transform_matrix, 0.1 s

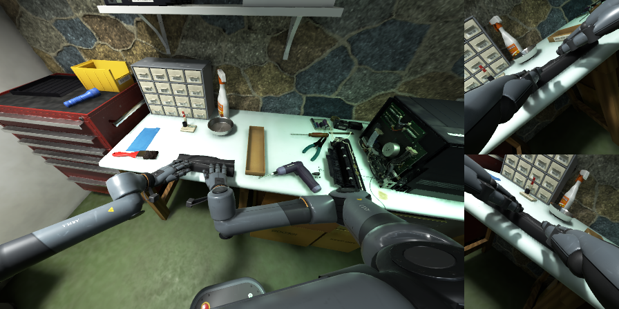R 485 -8 798, 24 13 -96, 96 -19 22, 27, tips 58 103 74, 33 143 97, 6 150 105, -22 144 97. L 537 134 796, 9 -25 -96, -82 53 -21, 28, tips 58 -103 74, 33 -143 97, 6 -151 104, -22 -144 97. Base. Head -11 46. Camera 129 -16 1356, 68 -14 -72, -20 -98 0
right matrix: 0.159 0.957 0.244 0.485 0.973 -0.194 0.126 -0.008 0.168 0.217 -0.962 0.798; gripper: 0.027; thumb: 0.058 0.103 0.074; index: 0.033 0.143 0.097; middle: 0.006 0.150 0.105; ring: -0.022 0.144 0.097
left matrix: -0.566 -0.820 0.089 0.537 -0.810 0.532 -0.248 0.134 0.156 -0.213 -0.965 0.796; gripper: 0.028; thumb: 0.058 -0.103 0.074; index: 0.033 -0.143 0.097; middle: 0.006 -0.151 0.104; ring: -0.022 -0.144 0.097
base: 0.000 0.000 0.000
head: -0.199 0.798

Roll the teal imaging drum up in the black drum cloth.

right matrix: 0.160 0.927 0.338 0.488 0.973 -0.205 0.103 -0.007 0.165 0.313 -0.935 0.788; middle: 0.006 0.153 0.101
left matrix: -0.564 -0.808 0.172 0.538 -0.811 0.503 -0.298 0.130 0.154 -0.308 -0.939 0.785; middle: 0.006 -0.154 0.101; ring: -0.021 -0.144 0.098
